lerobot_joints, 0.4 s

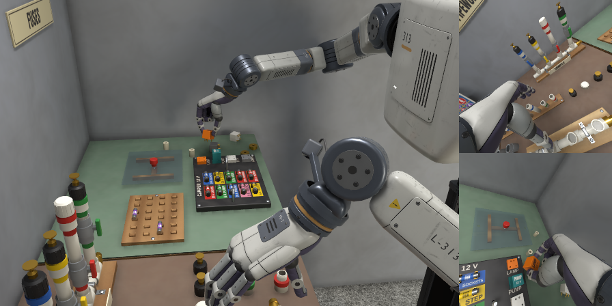R joints -2 65 -9 113 31 -71 71, 485 -455 110, 6 8 -99, 77 -63 0, 12, tips 15 29 125, 15 68 125, 6 43 69, -10 41 61, -21 40 55. L joints 16 53 -11 130 41 -89 37, 471 298 204, 0 1 -100, -100 0 0, 96, tips 15 12 123, 21 -106 124, 4 -106 125, -13 -107 122, -28 -104 102. Torso joints 752. Base. Camera 557 707 629, -10 -88 -46, -99 11 0
{"right_j1.pos": -1.7, "right_j2.pos": 65.4, "right_j3.pos": -8.5, "right_j4.pos": 113.4, "right_j5.pos": 31.3, "right_j6.pos": -71.2, "right_j7.pos": 71.2, "right_grip.pos": 12, "right_thumb_x.pos": 14.8, "right_thumb_y.pos": 29.1, "right_thumb_z.pos": 124.7, "right_index_x.pos": 15.3, "right_index_y.pos": 68.5, "right_index_z.pos": 125.3, "right_middle_x.pos": 6.4, "right_middle_y.pos": 43.3, "right_middle_z.pos": 68.6, "right_ring_x.pos": -10.3, "right_ring_y.pos": 41.1, "right_ring_z.pos": 60.7, "right_little_x.pos": -21.4, "right_little_y.pos": 40.5, "right_little_z.pos": 54.9, "left_j1.pos": 15.7, "left_j2.pos": 53.4, "left_j3.pos": -11.3, "left_j4.pos": 130.4, "left_j5.pos": 41.1, "left_j6.pos": -88.9, "left_j7.pos": 37.3, "left_grip.pos": 100, "left_thumb_x.pos": 15.0, "left_thumb_y.pos": 12.0, "left_thumb_z.pos": 123.1, "left_index_x.pos": 21.1, "left_index_y.pos": -105.7, "left_index_z.pos": 124.2, "left_middle_x.pos": 4.0, "left_middle_y.pos": -106.2, "left_middle_z.pos": 125.3, "left_ring_x.pos": -12.5, "left_ring_y.pos": -106.9, "left_ring_z.pos": 121.5, "left_little_x.pos": -28.1, "left_little_y.pos": -104.4, "left_little_z.pos": 102.2, "t1.pos": 751.9, "forward.pos": 0.0, "left.pos": 0.0, "turn_left.pos": 0.0}

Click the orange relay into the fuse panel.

{"right_j1.pos": 23.7, "right_j2.pos": 47.0, "right_j3.pos": -25.1, "right_j4.pos": 101.8, "right_j5.pos": 14.9, "right_j6.pos": -107.8, "right_j7.pos": 88.1, "right_grip.pos": 0, "right_thumb_x.pos": 15.5, "right_thumb_y.pos": 34.2, "right_thumb_z.pos": 123.6, "right_index_x.pos": 15.2, "right_index_y.pos": 64.1, "right_index_z.pos": 124.5, "right_middle_x.pos": 6.3, "right_middle_y.pos": 43.3, "right_middle_z.pos": 68.9, "right_ring_x.pos": -10.0, "right_ring_y.pos": 40.8, "right_ring_z.pos": 60.8, "right_little_x.pos": -21.2, "right_little_y.pos": 40.4, "right_little_z.pos": 55.2, "left_j1.pos": 15.6, "left_j2.pos": 53.4, "left_j3.pos": -11.3, "left_j4.pos": 130.4, "left_j5.pos": 41.1, "left_j6.pos": -88.9, "left_j7.pos": 37.3, "left_grip.pos": 100, "left_thumb_x.pos": 15.0, "left_thumb_y.pos": 12.0, "left_thumb_z.pos": 123.1, "left_index_x.pos": 21.1, "left_index_y.pos": -105.6, "left_index_z.pos": 124.2, "left_middle_x.pos": 4.0, "left_middle_y.pos": -106.2, "left_middle_z.pos": 125.3, "left_ring_x.pos": -12.6, "left_ring_y.pos": -106.9, "left_ring_z.pos": 121.5, "left_little_x.pos": -28.2, "left_little_y.pos": -104.4, "left_little_z.pos": 102.2, "t1.pos": 752.1, "forward.pos": 0.0, "left.pos": -0.1, "turn_left.pos": 0.0}
